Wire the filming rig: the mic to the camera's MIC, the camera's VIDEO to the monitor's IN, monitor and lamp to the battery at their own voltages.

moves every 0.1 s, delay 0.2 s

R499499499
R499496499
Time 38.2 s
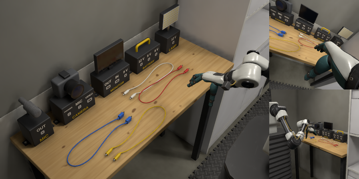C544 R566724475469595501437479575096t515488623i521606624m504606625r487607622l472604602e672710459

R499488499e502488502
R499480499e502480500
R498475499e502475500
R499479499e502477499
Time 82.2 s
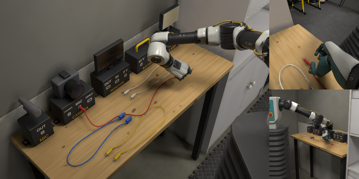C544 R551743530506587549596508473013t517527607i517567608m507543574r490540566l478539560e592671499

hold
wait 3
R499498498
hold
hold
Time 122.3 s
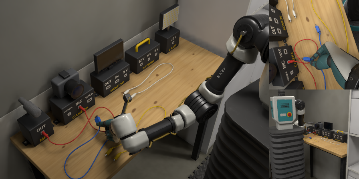C544 R467741448420542544557577529000t515537625i516554626m507543567r490541560l479541554e560711446

R490498477499496500500 B490501484
R490498479500497500500 B491501486
R491499481500497500500 B492501487
R493499484 B493501489
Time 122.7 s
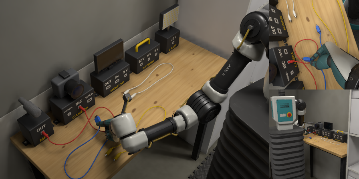C544 R467741448421542543557577529000t515537625i516554626m507543567r490541560l479541554e562708443

R494498487500498501500 B494500491
R495498489 B495500493
R497499492500499500500 B496500494
R498498494500499500500 B498500496
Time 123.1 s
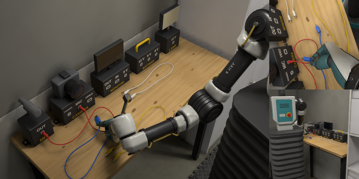C544 R467741448420542544557577529000t515537625i516554626m507543567r490541560l479541554e563705442

hold
hold
hold
hold
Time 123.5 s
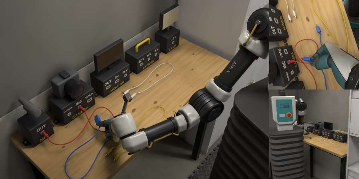C544 R467741448420542544556577529000t515537625i516554626m507543567r490541560l479541554e563704441

hold
R502497503498498503500
R502495507495497505500
R502493512492495508500
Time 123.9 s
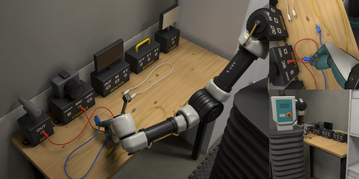C544 R467741448420542544557577529000t515537625i516554626m507543567r490541560l479541554e563704441

R502492514490493510500
R503492515490493510500
R502492516489493511500
R502492516489492511500
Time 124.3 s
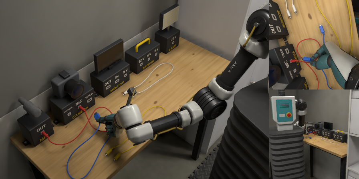C544 R467739452413537533546586524000t515537625i516554626m507543567r490541560l479541554e569709450

R502493516489492511500
R501494516489493512500
R500496516489493511500
R500498516489492511500
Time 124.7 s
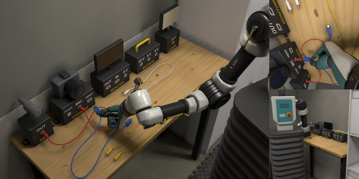C544 R467736459405527518529595513000t515537625i516554626m507543567r490541560l479541554e577712467

R499499517489492511500
R499501517489492511500i501491497
R498502517490492511500i501492498
R498502515490493510500
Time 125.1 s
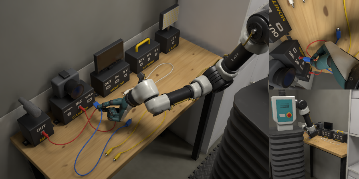C544 R466735465401513504512599499000t515537625i516554626m507543567r490541560l479541554e583710487

R498502513491494509500
R499507509494496507500
R499512506497497504500
R499515503
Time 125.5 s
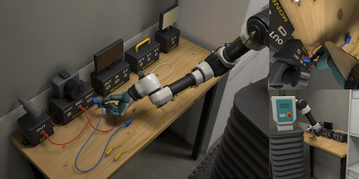C544 R465736472400498494499599484000t515536625i516553626m507543567r490541560l479541554e587704502

R499514500
R499509499
R500503499500500500500
hold
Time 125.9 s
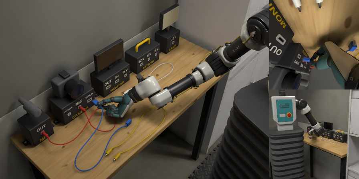C544 R464742474401494491495598481000t515536625i516553626m507543567r490541560l479541554e588704501

hold
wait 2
R500498500
R501497500
hold
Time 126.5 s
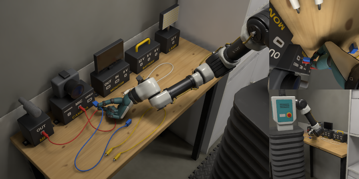C544 R464743474401494491495598481000t515536625i516553626m507543567r490541560l479541554e588705501

hold
R500499499
hold
R498499501500497499500
R495499506500491497500
R495499507500490497500
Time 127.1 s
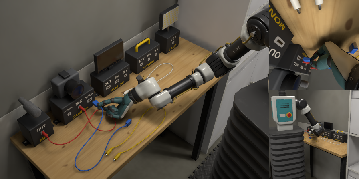C544 R464743474401494491495598481000t515536625i516553626m507543567r490541560l479541554e588704501

hold
hold
hold
hold
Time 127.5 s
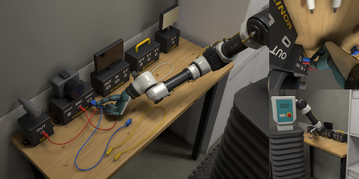C544 R463743476402497481501598480000t515536625i516553626m507543567r490541560l479541554e585700506

hold
R498498500499500500500
R496498501498500501500
R496498502498501501500
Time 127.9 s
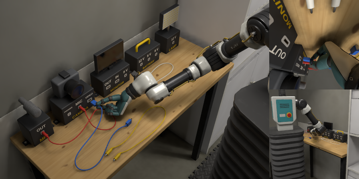C544 R463743476402497481501598481000t515536625i516553626m507543567r490541560l479541554e585700506

R497499503
R497499502
R497498502
R497498502t502510497i501491497
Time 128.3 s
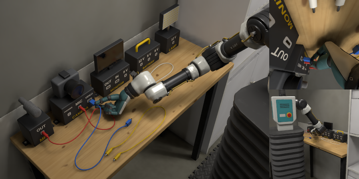C544 R461743477402496482500598478000t514536625i516553626m507543567r490541560l479541554e584700506

Rt502511497i502490497m500501499r499501499l500500499
Rt503512497m500501498r499501498
Rt503513496i502488496m500500497r500501497l500501498
Rt503514496m500500497
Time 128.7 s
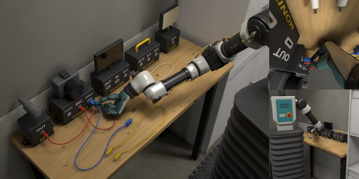C544 R461743477402496482500598478000t513537625i516553626m507544567r490541560l479541554e583700506

Ri502486495m500501498r500501498l500501498
hold
R497498501t504518494i504481493
R496497502t504522491i504476490
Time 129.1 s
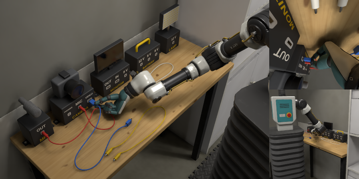C544 R461743478402496482500598478000t513538625i516554626m507545564r490542557l478542552e583700506

R496496503t505522491
R495496503t505522491
R494496504m500500499
R493496504
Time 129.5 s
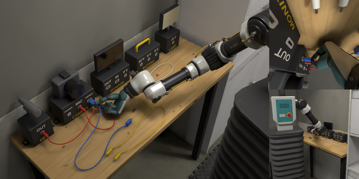C544 R461743478402496482500598478000t512539624i517554626m507545563r490543556l478542551e583700507

R493495505
R492495505501500501500
R492495505
hold
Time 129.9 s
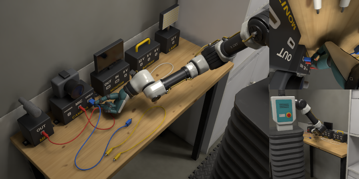C544 R460742478402496482500597477000t512540624i517555627m507545562r490543556l478542551e583699507

hold
hold
hold
R497497501
R499497500
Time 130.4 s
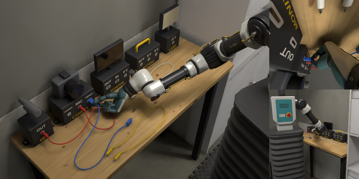C544 R460742479402496481500597477000t512540624i517555627m507545562r490543556l478542551e582699507

R500498498
R502499497
R504499496
R505499495
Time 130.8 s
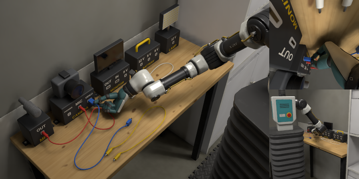C544 R460742479402496482500597478000t513539624i517555627m507545562r490543556l478542551e582699507

hold
hold
hold
R502497499
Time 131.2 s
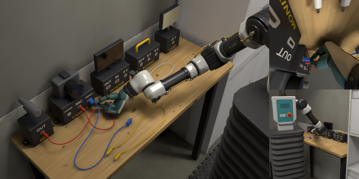C544 R460743478402496482500598478000t515538625i518553626m507545562r490543556l478542551e583700507

hold
R502498498
hold
Rr500500499
Rt502519493i502481492m500500502r500500501l500499501
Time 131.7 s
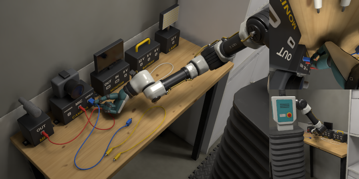C544 R460743478402496482500598478000t515538625i518553626m507545562r490543556l478542551e583700506

Rt501507497i500494497m500499506r500500503l500500503
Rt500496499i498506499m500497508r500498509l501498507
Rt500494499i499509499m499500507l501498507
Rt500493500i499509499m500500503
Rt500495500i499506500m500500502r500500502l500499502
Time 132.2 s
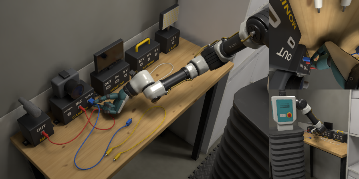C544 R460743478402495482499598478000t515537624i516555626m507544568r490542560l478541554e583700506

Rt500499500i500502500m500500502
hold
Rm500500502
hold
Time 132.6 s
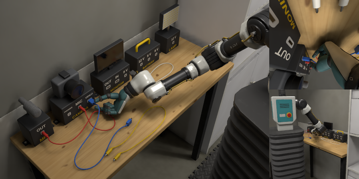C544 R461742478402495482499598478008t515531624i515563625m507543572r490541566l478539559e583700506

R507496502
R517494506
R525489507
R529481505
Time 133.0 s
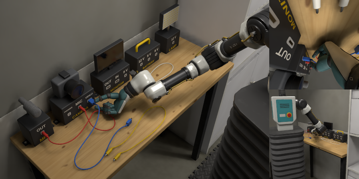C544 R461742478402495482499598478007t515531624i516563625m507543574r490541566l478539559e584699508

R527476503500503498500
R523474504500507494500
R514479506500510490500
R507487507501512488500
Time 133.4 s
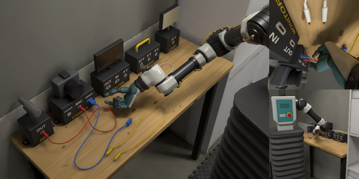C544 R473736481401497483501598478007t515531624i516563625m507543574r490541566l478539559e590689521

R505493507501513486500
R507495506501513485500
R509496505502512485500
R511496505503512485500
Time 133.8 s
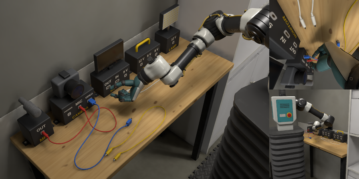C544 R477730485401514500514597478007t515531624i516563625m507543574r490541566l478539559e584676529

R513497506503511485500
R514497507502511484500
R514496508503511484500
R515496507504510484500
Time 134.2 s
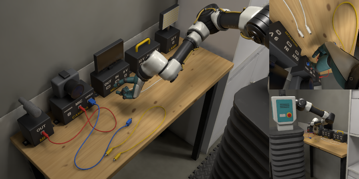C544 R483730489408535517531592477007t515531624i516563625m507543574r490541566l478539559e577669531

R517496508504510484500
R518496509503510484500
R518496510503510484500
R518497510503510484500
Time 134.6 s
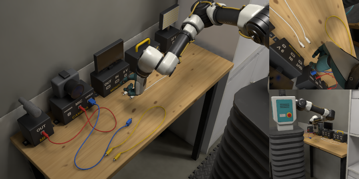C544 R490730493423554533549584476007t515531624i516563625m507543574r490541566l478539559e570662531

R519498510502510483500
R521498509501510483500
R522498509501510484500
R523499508501511484500
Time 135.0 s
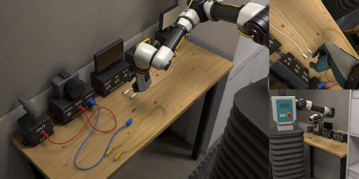C544 R499730499444569545564571470007t515531624i516563625m507543574r490541566l478539559e565657531

R524499506500511484500
R525498505500510483500
R526497505501509483500
R527497504500509483500
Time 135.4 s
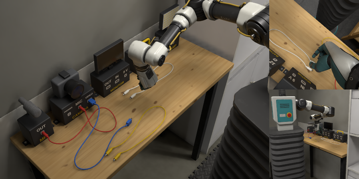C544 R509730502469580552574555460007t515531624i516563625m507543574r490541566l478539559e563654530

R528497504500509483500
R528496505501509483500
R527496505500508483500
R527497506499509483500
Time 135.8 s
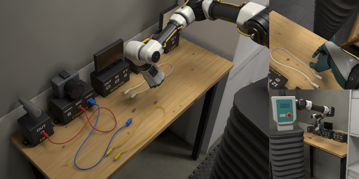C544 R522730505497584555579535450007t515531624i516563625m507543574r490541566l478539559e563655530

R526498507499509483500
R525499508498510483500
R522501507497510486500
R518502507498508490500
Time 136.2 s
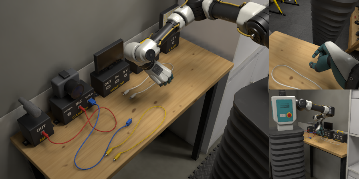C544 R534729508525581553579515440007t515531624i516563625m507543574r490541566l478539559e563655530

R512501504499505494500
R505500501499502497500
hold
hold
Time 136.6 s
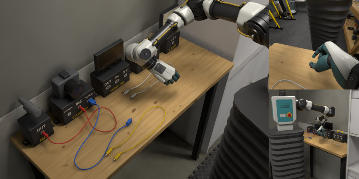C544 R543730510544578546572500431007t515531624i516563625m507543574r490541566l478539559e564655531

hold
B501499504
B503498514
B505497527
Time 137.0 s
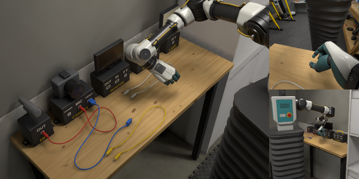C544 R543730510544577545572499430007t515531624i516563625m507543574r490541566l478539559e565656530

B507496540
B510496551
B512495560
B513494567
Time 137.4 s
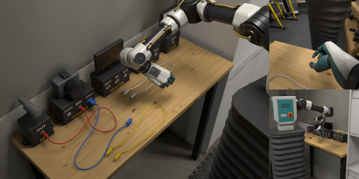C544 R534730504541578548577499436007t515531624i516563625m507543574r490541566l478539559e554656525

B514494572
B514494575
B514493574
B514493573
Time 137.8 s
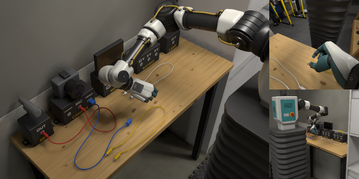C544 R513730483530578555588499453007t515531624i516563625m507543574r490541566l478539559e529656508

B513494569
B512495562
B511495554
B508496543
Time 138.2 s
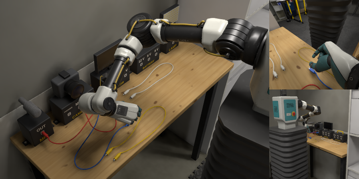C544 R496730455517577561596499473007t515531624i516563625m507543574r490541566l478539559e506656483

B505498531
B503499519
hold
hold
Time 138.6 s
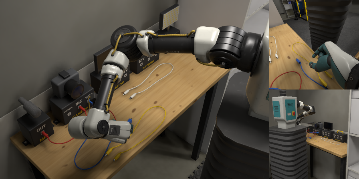C544 R489730436509577563599499487007t515531624i516563625m507543574r490541566l478539559e494656466

R501498501
hold
hold
hold
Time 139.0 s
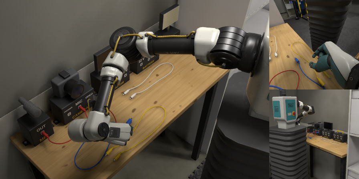C544 R489730435508577563599499488007t515531624i516563625m507543574r490541566l478539559e494656464

R501502505500504499500
R501506511500508498500
R501510518500512497500
R500512522500514497500
